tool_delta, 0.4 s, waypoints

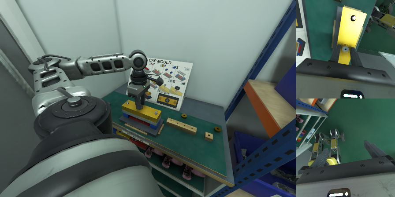R 294 198 -258, 0 100 0, 53 0 -85, 110. L -36 300 371, 0 100 0, -47 0 -88, 31. Base. Head 58 35. Camera 1251, 0 58 82, 100 0 0

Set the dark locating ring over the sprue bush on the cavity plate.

R500500500 L443498481 E499500
